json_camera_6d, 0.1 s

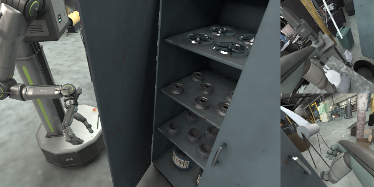R -264 202 817, 68 73 9, -47 52 -72, 52, tips 18 21 148, 25 90 149, 4 91 149, -15 91 145, -33 94 130. L 18 -613 1421, 0 81 58, -99 9 -12, 114, tips 18 13 147, 25 -124 148, 5 -125 149, -15 -125 145, -33 -123 122. Camera 1347, 0 -81 -58
{"right": {"position": [-0.264, 0.202, 0.817], "rotation": [0.565, -0.447, -0.693, -0.466, 0.521, -0.715], "gripper": 0.052, "thumb": [0.018, 0.021, 0.148], "index": [0.025, 0.090, 0.149], "middle": [0.004, 0.091, 0.149], "ring": [-0.015, 0.091, 0.145], "little": [-0.033, 0.094, 0.130]}, "left": {"position": [0.018, -0.613, 1.421], "rotation": [0.152, 0.577, -0.802, -0.988, 0.091, -0.122], "gripper": 0.114, "thumb": [0.018, 0.013, 0.147], "index": [0.025, -0.124, 0.148], "middle": [0.005, -0.125, 0.149], "ring": [-0.015, -0.125, 0.145], "little": [-0.033, -0.123, 0.122]}}

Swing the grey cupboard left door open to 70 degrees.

{"right": {"position": [-0.267, 0.202, 0.818], "rotation": [0.565, -0.447, -0.694, -0.466, 0.521, -0.715], "gripper": 0.052, "thumb": [0.018, 0.021, 0.148], "index": [0.025, 0.090, 0.149], "middle": [0.005, 0.091, 0.149], "ring": [-0.015, 0.091, 0.145], "little": [-0.033, 0.094, 0.130]}, "left": {"position": [0.018, -0.613, 1.421], "rotation": [0.152, 0.577, -0.802, -0.988, 0.092, -0.121], "gripper": 0.114, "thumb": [0.018, 0.013, 0.147], "index": [0.025, -0.124, 0.148], "middle": [0.005, -0.124, 0.149], "ring": [-0.015, -0.125, 0.145], "little": [-0.033, -0.123, 0.122]}}
